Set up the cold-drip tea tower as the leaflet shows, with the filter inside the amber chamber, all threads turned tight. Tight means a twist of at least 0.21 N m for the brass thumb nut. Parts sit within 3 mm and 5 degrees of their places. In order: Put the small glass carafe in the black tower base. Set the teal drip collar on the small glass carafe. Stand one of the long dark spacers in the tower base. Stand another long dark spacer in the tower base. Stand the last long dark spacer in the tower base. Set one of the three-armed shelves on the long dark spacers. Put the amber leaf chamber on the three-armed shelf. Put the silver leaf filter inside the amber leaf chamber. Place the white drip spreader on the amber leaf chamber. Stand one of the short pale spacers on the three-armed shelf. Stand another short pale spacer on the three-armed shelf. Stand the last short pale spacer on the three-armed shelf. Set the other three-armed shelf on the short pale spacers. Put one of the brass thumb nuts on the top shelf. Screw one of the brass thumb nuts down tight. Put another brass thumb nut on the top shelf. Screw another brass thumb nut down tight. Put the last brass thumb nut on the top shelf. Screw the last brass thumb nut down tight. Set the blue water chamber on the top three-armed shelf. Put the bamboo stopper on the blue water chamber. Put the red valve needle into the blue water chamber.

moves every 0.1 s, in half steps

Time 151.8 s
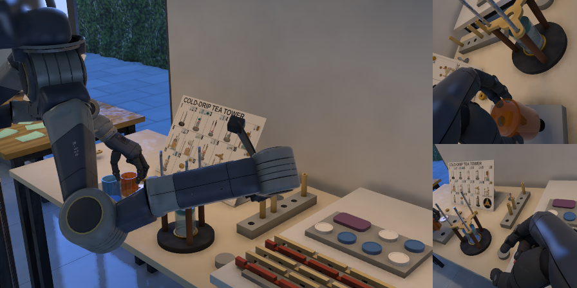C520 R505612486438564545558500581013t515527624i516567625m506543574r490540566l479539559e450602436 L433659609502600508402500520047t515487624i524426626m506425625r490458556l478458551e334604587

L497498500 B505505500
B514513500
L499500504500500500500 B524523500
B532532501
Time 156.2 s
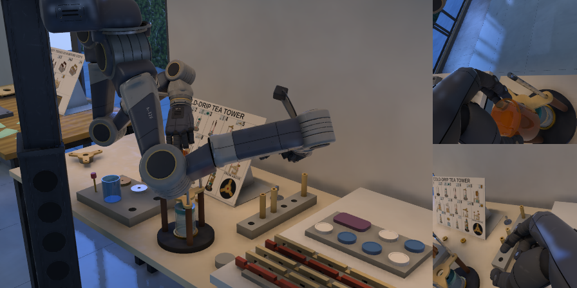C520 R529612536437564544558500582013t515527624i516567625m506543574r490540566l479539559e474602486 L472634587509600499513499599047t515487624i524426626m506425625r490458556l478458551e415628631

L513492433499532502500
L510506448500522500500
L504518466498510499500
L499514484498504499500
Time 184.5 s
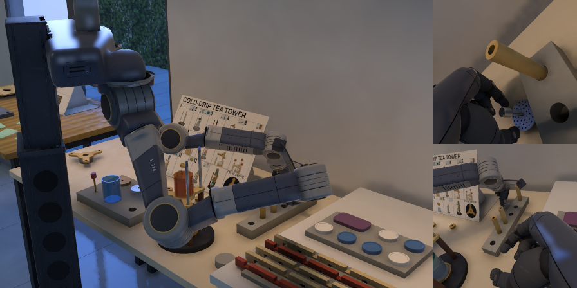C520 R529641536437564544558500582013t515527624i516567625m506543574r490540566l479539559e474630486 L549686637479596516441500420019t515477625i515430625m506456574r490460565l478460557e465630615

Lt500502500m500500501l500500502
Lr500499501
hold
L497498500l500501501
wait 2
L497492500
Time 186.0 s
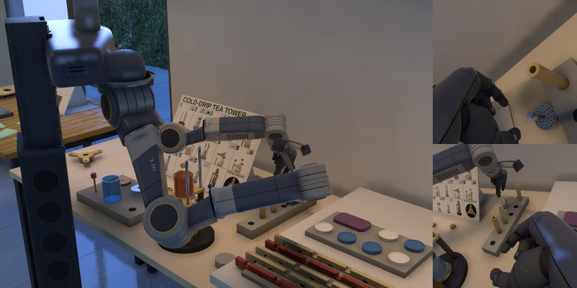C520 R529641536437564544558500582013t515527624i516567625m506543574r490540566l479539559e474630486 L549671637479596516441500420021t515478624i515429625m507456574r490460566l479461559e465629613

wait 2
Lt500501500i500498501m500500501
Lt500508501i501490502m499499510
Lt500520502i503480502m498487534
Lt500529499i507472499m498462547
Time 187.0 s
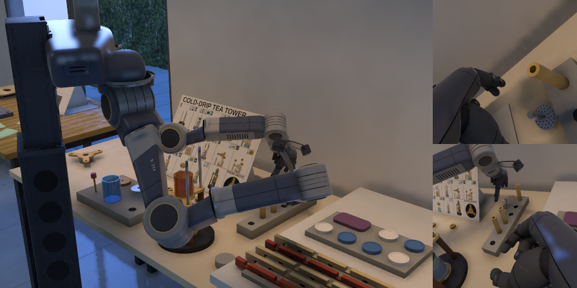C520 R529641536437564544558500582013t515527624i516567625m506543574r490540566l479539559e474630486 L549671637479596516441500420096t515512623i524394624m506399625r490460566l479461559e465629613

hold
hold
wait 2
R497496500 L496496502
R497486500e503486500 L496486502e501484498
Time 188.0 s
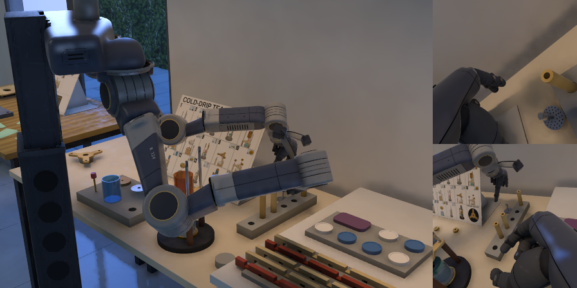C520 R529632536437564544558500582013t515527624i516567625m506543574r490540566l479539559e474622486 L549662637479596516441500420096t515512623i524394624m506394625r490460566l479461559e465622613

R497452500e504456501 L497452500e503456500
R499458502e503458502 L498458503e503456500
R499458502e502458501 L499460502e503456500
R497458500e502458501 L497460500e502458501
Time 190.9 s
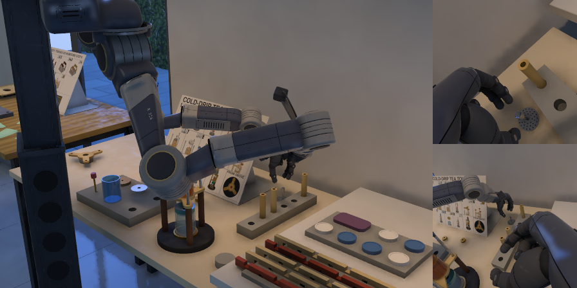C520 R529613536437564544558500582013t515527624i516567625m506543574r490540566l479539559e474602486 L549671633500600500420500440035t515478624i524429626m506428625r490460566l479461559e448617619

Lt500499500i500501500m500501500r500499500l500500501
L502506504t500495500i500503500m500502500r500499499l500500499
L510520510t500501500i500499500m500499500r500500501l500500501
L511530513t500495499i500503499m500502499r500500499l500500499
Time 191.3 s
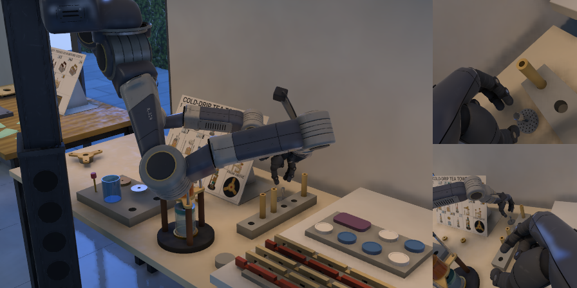C520 R529613536437564544558500582013t515527624i516567625m506543574r490540566l479539559e474602486 L550674634500600500420500440030t515475624i524431625m506430625r490460566l479461559e449617619

L507532510t500501500i500499500m500501500r500500501l500500501
L504530505i500500501m500501501
L499524502t500503501i500499501
L497516500
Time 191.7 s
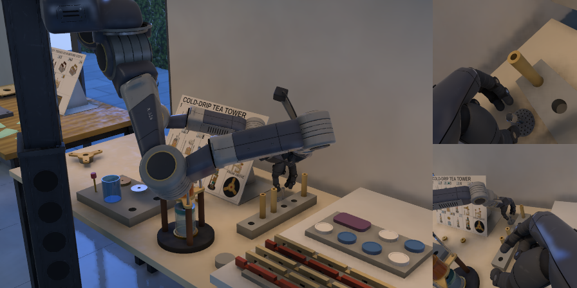C520 R529613536437564544558500582013t515527624i516567625m506543574r490540566l479539559e474602486 L551681635500600500420500440030t515475624i524431626m506431625r490460566l479461560e452615621

hold
hold
hold
Lt500494500i500506500m500505500
hold
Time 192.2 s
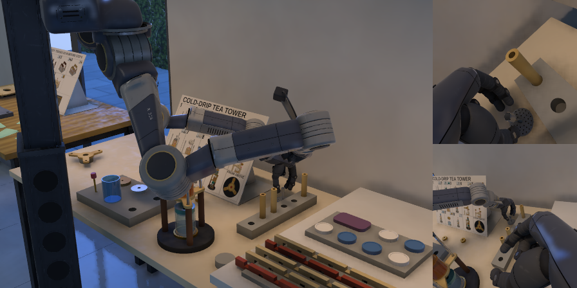C520 R529613536437564544558500582013t515527624i516567625m506543574r490540566l479539559e474602486 L551681635500600500420500440026t515474625i524433626m506433626r490460566l479461560e452615621

Lt500494500i500507500m500505500
Lt500495500i500507500m500506500
Lt500496500i500507500m500505500
Lt500495500i500507500m500506500
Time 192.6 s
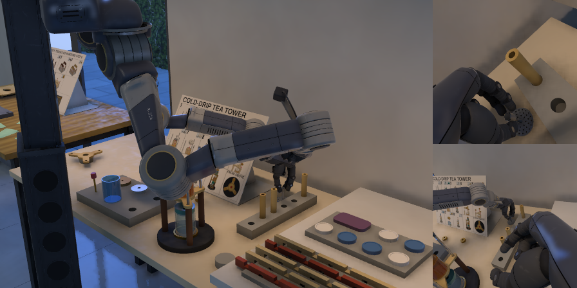C520 R529613536437564544558500582013t515527624i516567625m506543574r490540566l479539559e474602486 L551681635500600500420500440012t515467625i524442626m506440626r490460566l479461560e452615621

Lt500495500i500507500m500506500
Lt500495500i500507500m500506500
Lt500500499i500504499m500506499
Lt500495498i499504498m500502498r500500499l500500499
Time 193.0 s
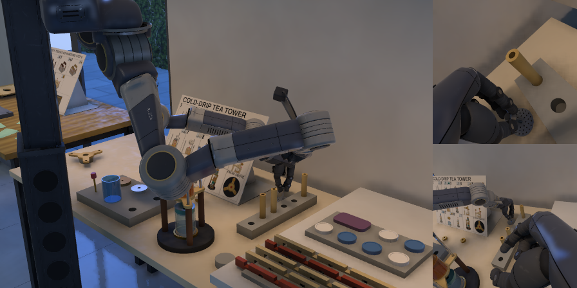C520 R529613536437564544558500582013t515527624i516567625m506543574r490540566l479539559e474602486 L551681635500600500420500440006t515467625i525447626m506445626r490460566l479461560e452615621

Lt501490497i498504498m500503498r500500497l500500498
Lt501485495i498504498m500503497l501500497
Lt501487496r500500497
Li499506498m500506497r500500497l501499497
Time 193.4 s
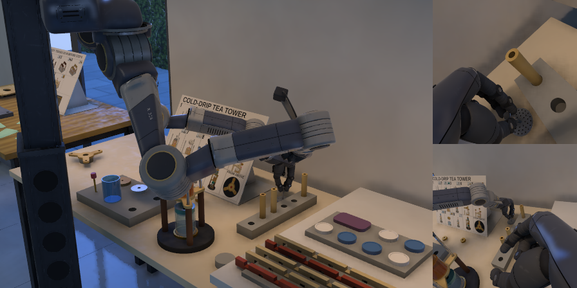C520 R529613536437564544558500582013t515527624i516567625m506543574r490540566l479539559e474602486 L551681635500600500420500440004t515463624i524446626m506443625r490460563l479461557e452615621

Lt501490497r500500497
Lr500500497l500500498
Lr500500497l500500498
L499482502
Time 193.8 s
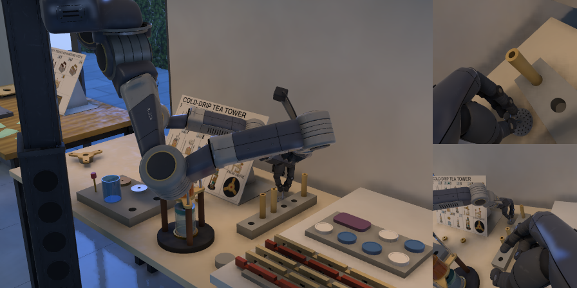C520 R529613536437564544558500582013t515527624i516567625m506543574r490540566l479539559e474602486 L551681635500600500420500440004t515464624i525448626m507443625r490460559l479460554e452615621

L499454502t502489497i498505498r500499497l500499498
L497426500
L496404502e497498483
L496392502r499499499l500499498e504492481
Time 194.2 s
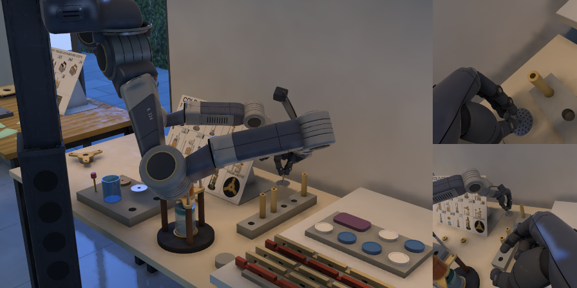C520 R529613536437564544558500582013t515527624i516567625m506543574r490540566l479539559e474602486 L551664635501600500420501439004t515464624i524447626m507443625r490459557l479459552e450616619

L497388500
L499386502
L497386500r500499499
L497386498500504500500
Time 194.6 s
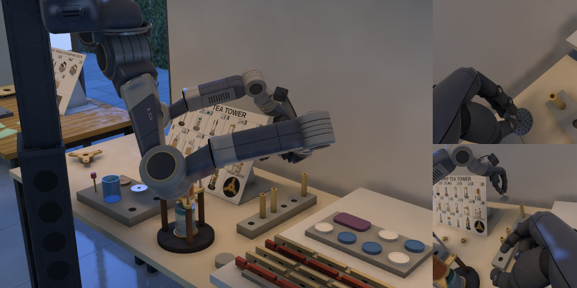C520 R529613536437564544558500582013t515527624i516567625m506543574r490540566l479539559e474602486 L551639635501600500420500440004t515464624i524447626m507443625r490458556l478458551e454613616

L496388495500506500500
L496398478500512500500
L496414448500522500500
L496442419499528502500
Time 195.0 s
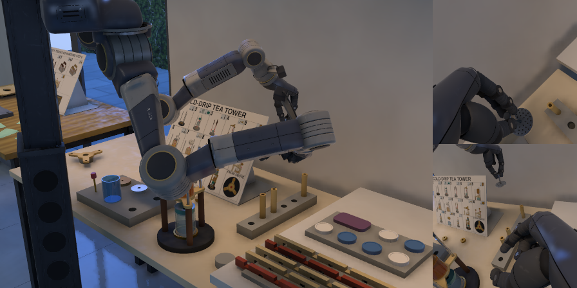C520 R529613536437564544558500582013t515527624i516567625m506543574r490540566l479539559e474602486 L551619627501600500413501450004t515464624i524447626m507443625r490457556l478458551e459607612

L495470400500530500500e499484467
L493490392500532500500
L492498391500534500500
L485498394500536500500
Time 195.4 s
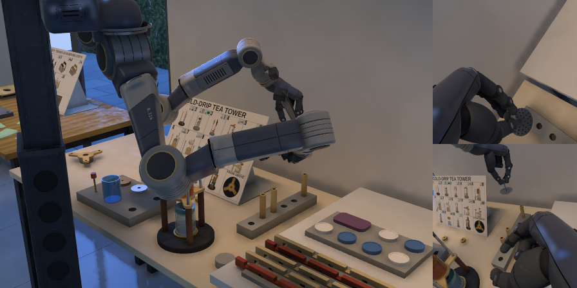C520 R529613536437564544558500582013t515527624i516567625m506543574r490540566l479539559e474602486 L550617603500600500404500473004t515464624i524447626m507443625r490457556l478458551e457605606

L471498396500538500500
L454500403498538499500
L436498415498538499500
L423498425499538502500
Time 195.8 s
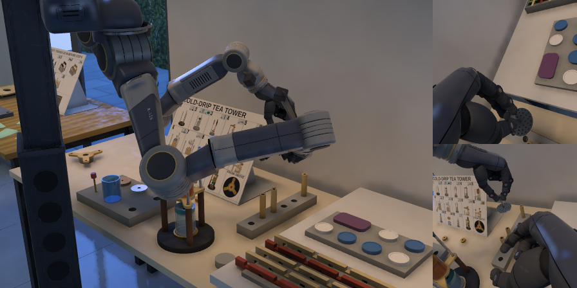C520 R529613536437564544558500582013t515527624i516567625m506543574r490540566l479539559e474602486 L539617583501600500400501502004t515464624i524447626m507443625r490457556l478458551e451608603

L416498432499536502500
L409500442500536500500
L402500455500538500500e451530507
L395500472499538502500e451532514
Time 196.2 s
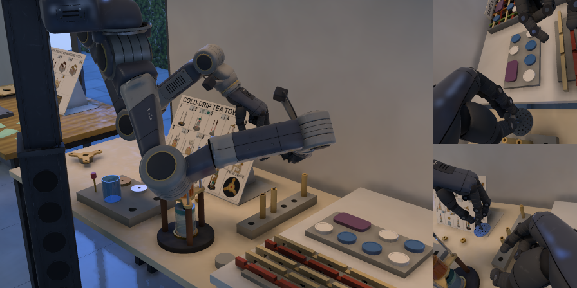C520 R529613536437564544558500582013t515527624i516567625m506543574r490540566l479539559e474602486 L519617570501600500405501530004t515464624i524447626m507443625r490457556l478458551e441615604

L390498493499538502500e451532527
L389498511499536502500e452532537
L389500521499534502500
L390504527502534501500
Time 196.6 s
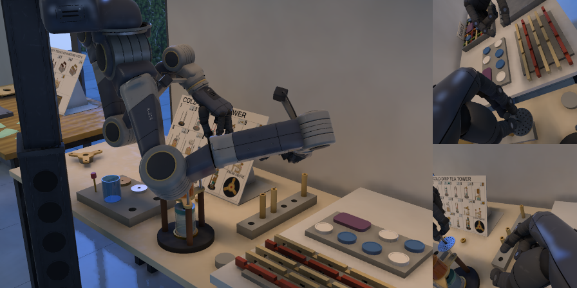C520 R529613536437564544558500582013t515527624i516567625m506543574r490540566l479539559e474602486 L495617572501600499416501554004t515464624i524447626m507443625r490457556l478458551e430622612

L391508528502532501500
L404522525500528503500
L427542519500522503500
L455552515499516502500
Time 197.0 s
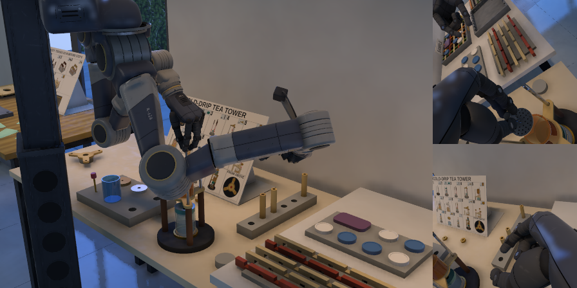C520 R529613536437564544558500582013t515527624i516567625m506543574r490540566l479539559e474602486 L477624577501600500429500570004t515464624i524447626m507443625r490457556l478458551e418627626

L477550508499510502500
L492536504
hold
L497502500500500500500
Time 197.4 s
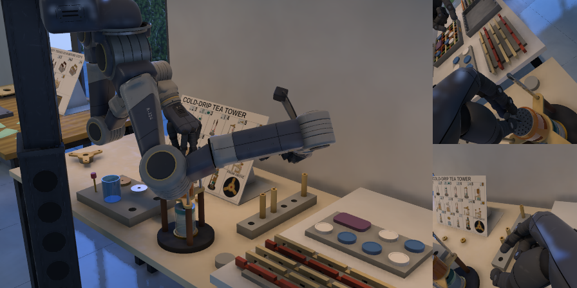C520 R529613536437564544558500582013t515527624i516567625m506543574r490540566l479539559e474602486 L475630577500600500431500572004t515464624i524447626m507443625r490457556l478458551e412628634

hold
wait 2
L498500503
L499500504497500500500t503489496i499504498m499507497r500499500
L498502503
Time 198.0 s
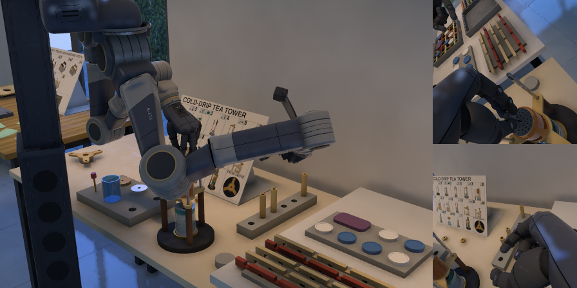C520 R529613536437564544558500582013t515527624i516567625m506543574r490540566l479539559e474602486 L475630578500600499431501572004t516464624i524447626m507443625r490457556l478458551e412628634

L499504502
L497508500
L497512500
L497516500t500490497i498506498
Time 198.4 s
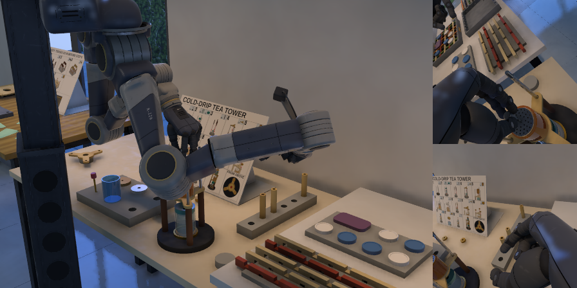C520 R529613536437564544558500582013t515527624i516567625m506543574r490540566l479539559e474602486 L475632578500600499431501572003t517463624i525446626m506444625r490457556l478458551e411628636

L497520500
L496524502
L496526502
L497524500
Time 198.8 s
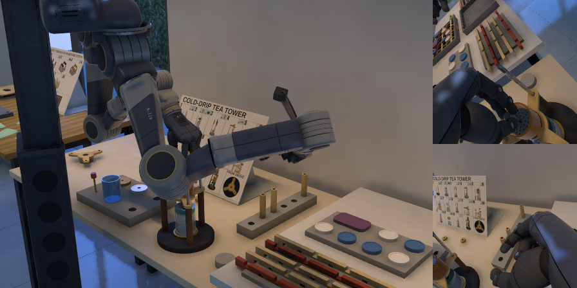C520 R529613536437564544558500582013t515527624i516567625m506543574r490540566l479539559e474602486 L475637578500600499431501572003t516464624i524447626m506444625r490457556l478458551e408628639

L499522502
L499520502
L497514500
L497506500
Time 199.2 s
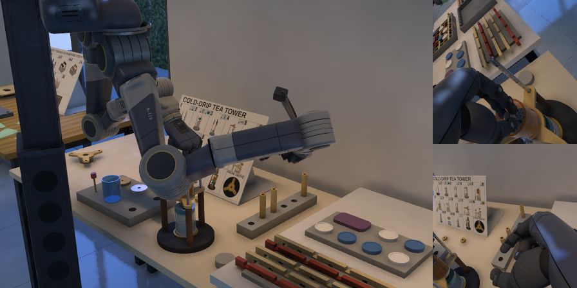C520 R529613536437564544558500582013t515527624i516567625m506543574r490540566l479539559e474602486 L475641578500600499431501572003t516464624i524447626m506444625r490457556l478458551e407628642

hold
hold
hold
Lt500495498i499502499m500503499
Lt500501500i500501500m500501500
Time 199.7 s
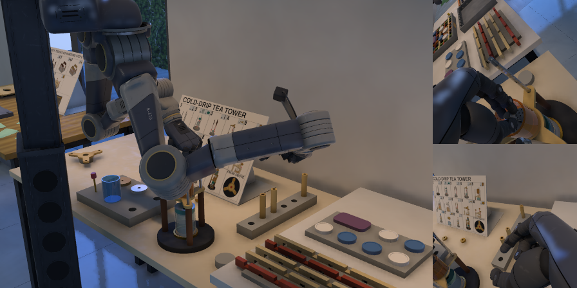C520 R529613536437564544558500582013t515527624i516567625m506543574r490540566l479539559e474602486 L475642578500600499431501572004t516464624i524446626m506444625r490457556l478458551e407628642

Lt500502500i500498500m500498500
Lt500502500i500497500m500497500
Lt500503500i500496500m500496500
hold
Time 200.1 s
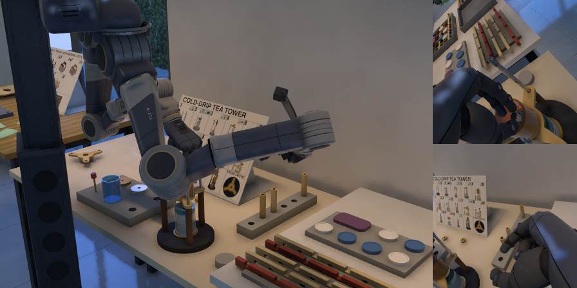C520 R529613536437564544558500582013t515527624i516567625m506543574r490540566l479539559e474602486 L475642578500600499431501572010t516467624i525443626m506441625r490457556l478458551e407628642

Lt500501500i500495500m500498500r500502502l500501502
Lm500498500
Lm500498500r500501502
Lm500498500
Li500499500
Lm500498501
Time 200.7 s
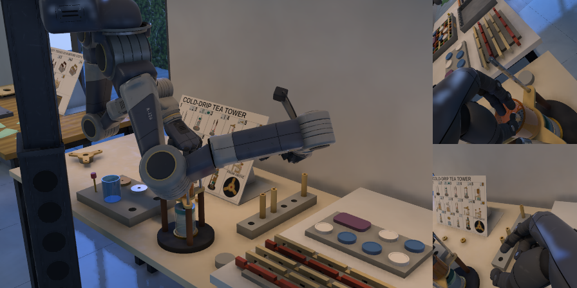C520 R529613536437564544558500582013t515527624i516567625m506543574r490540566l479539559e474602486 L475642578500600498431501572013t516467624i524439625m506439625r490458558l478459553e407628642

L497494500
L497484500i500499500
L497474500r500500501l501500501
L499466502t499501500m500501500r500500503
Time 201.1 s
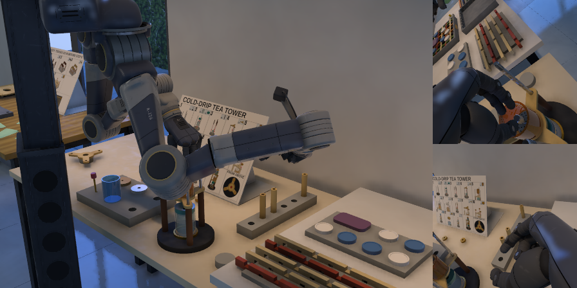C520 R529613536437564544558500582013t515527624i516567625m506543574r490540566l479539559e474602486 L475638578500600498431501572014t516467624i524438625m506438626r490458559l478459553e408628640

L499460502r500500504l500500502
L497452500r500500504l501503503
L496460502r500500502l501502503
Lr500500502l501501503
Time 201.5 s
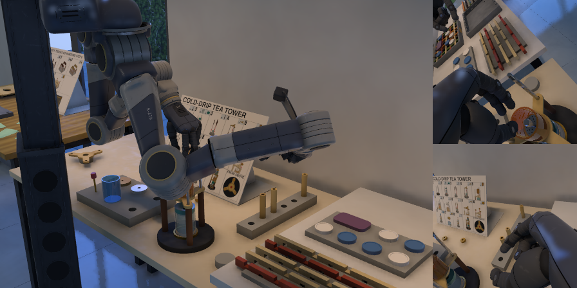C520 R529613536437564544558500582013t515527624i516567625m506543574r490540566l479539559e474602486 L475629578500600498431501572015t515468624i524438625m506439626r490458563l479462556e412628635

Lr500500502l500500502
Ll500500502
Lr500501501
L497486500t500509500i499492500m500491500r500501501l500500501
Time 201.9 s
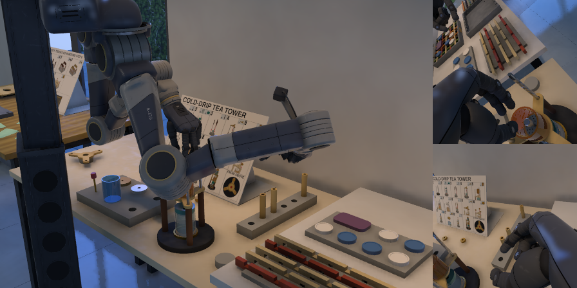C520 R529613536437564544558500582013t515527624i516567625m506543574r490540566l479539559e474602486 L475629578500600499431501572015t515468624i524438625m506439626r490459565l479461559e412628634

L497462500t500517500i499483500m500483500l500500501
L497440500t500524500i500476500m500476500r500501501
L497428500t500523500i500478500m500477500e546490432
L499440502
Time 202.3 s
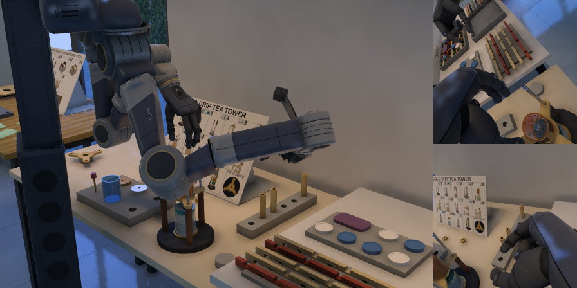C520 R529613536437564544558500582013t515527624i516567625m506543574r490540566l479539559e474602486 L475616578500600498431501572066t515493624i524412626m506412626r490460566l479461559e419627625

L497470500
Lt500502500
hold
hold
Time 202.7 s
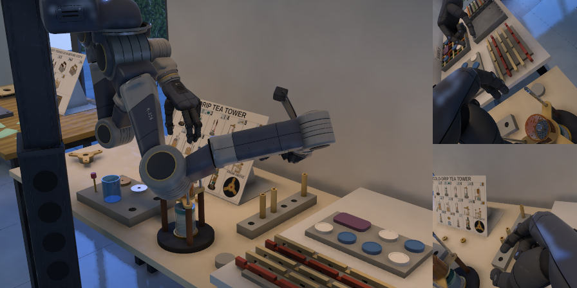C520 R529613536437564544558500582013t515527624i516567625m506543574r490540566l479539559e474602486 L475614578500600498431501572074t515498624i524409626m506408626r490460566l479461559e422626621

R497494500 L497496500
R497486500e500486500 L497486500e500488500
R497474500e500472500 L497474500e496474502
R496462502e500462500 L497462500e496462502
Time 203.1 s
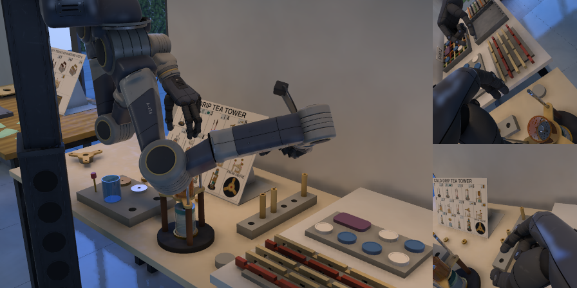C520 R529609536437564544558500582013t515527624i516567625m506543574r490540566l479539559e474599486 L475610578500600498431501572074t515498624i524409626m506408626r490460566l479461559e422623621

R496452502e503456500 L496454502e502456497
R499442502e504452498 L496444502e510454490
R499448502e504454498 L499448502e507456493
R497454500e503456500 L499454502e503456495
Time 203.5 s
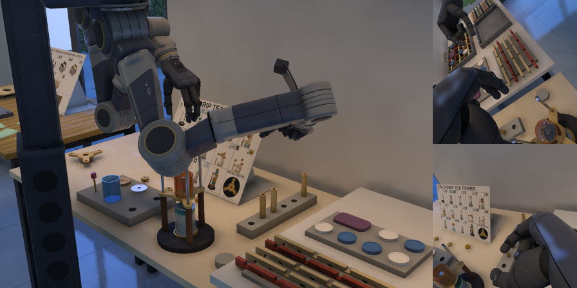C520 R529598536437564544558500582013t515527624i516567625m506543574r490540566l479539559e474589486 L475599578500600498431501572074t515498624i524409626m506408626r490460566l479461559e423613619

R496456502e500458500 L497458500e500458497
R496456502e500458500 L496458502e500458500
R496458502e502458501 L496458502e499460502
R497460500e502460501 L496460502e498460503
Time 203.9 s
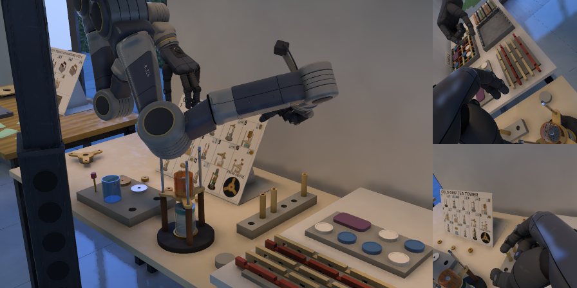C520 R529588536437564544558500582013t515527624i516567625m506543574r490540566l479539559e474580486 L475590578500600498431501572074t515498624i524409626m506408626r490460566l479461559e423604619

R497458500e502458501 L497460500e499460502
R497458500e500458500 L497458500e500458500
R496456502e500458500 L497456500e500458500
R496458502e500458500 L497458500e499458502
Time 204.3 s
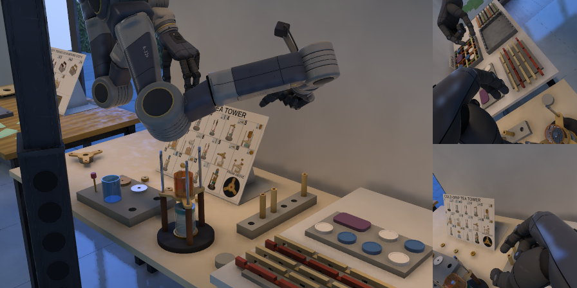C520 R529579536437564544558500582013t515527624i516567625m506543574r490540566l479539559e474571486 L475581578500600499431501572074t515498624i524409626m506408626r490460566l479461559e423595619

R498464503e500458500 L496466502e493460507
R499476502e499468502 L496478502e490470510
hold
hold
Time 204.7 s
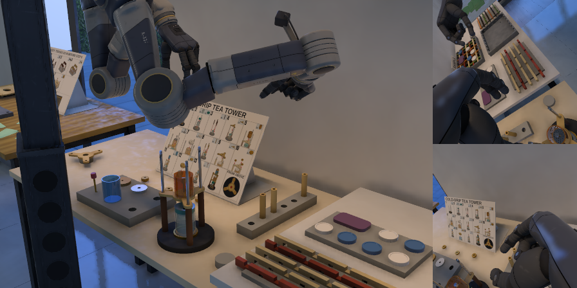C520 R529576536437564544558500582013t515527624i516567625m506543574r490540566l479539559e474565486 L475577578500600499431501572074t515498624i524409626m506408626r490460566l479461559e421588621

L499498502
hold
hold
L486520517500498500500
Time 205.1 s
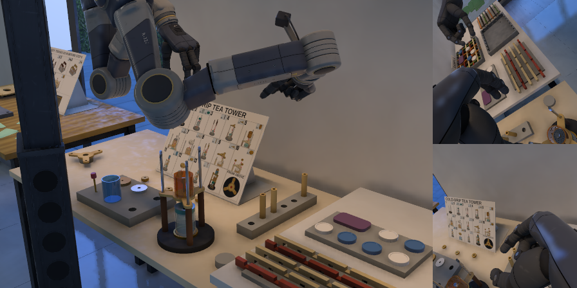C520 R529576536437564544558500582013t515527624i516567625m506543574r490540566l479539559e474565486 L475577578500600498431501572074t515498624i524409626m506408626r490460566l479461559e422589621

L476544534500496500500
L467564550498494499500
L461576558498492499500
L457584560500490500500
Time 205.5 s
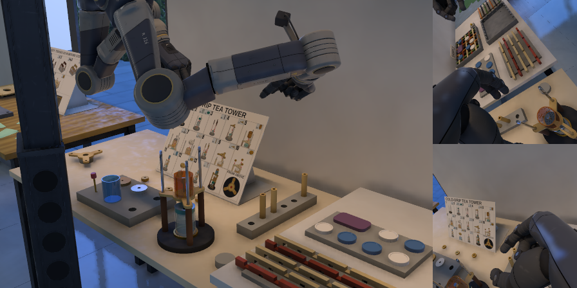C520 R529575536437564544558500582013t515527624i516567625m506543574r490540566l479539559e474565486 L468592589500600498427501568074t515498624i524409626m506408626r490460566l479461559e406590642

L458584559501488498500
L458584559501488498500
L458584559500490500500
L460586560500488500500e422420582
